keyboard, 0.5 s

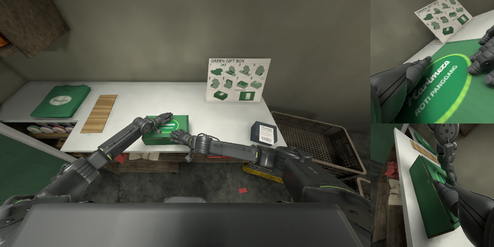R -18 631 297, -10 99 10, -70 -14 70, 25, tips 47 87 62, 23 121 81, 4 130 84, -15 121 83, -34 103 71. L -117 649 432, 27 96 7, -37 17 -91, 25, tips 47 -87 63, 22 -121 81, 4 -129 86, -15 -122 82, -33 -103 71. Base. Head 0 55. Camera 1521, 0 82 57, 100 0 0

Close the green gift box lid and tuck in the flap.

R> f2 x1 middle 0 -1 2 ring 0 -1 0 L> x1 little -2 0 -1
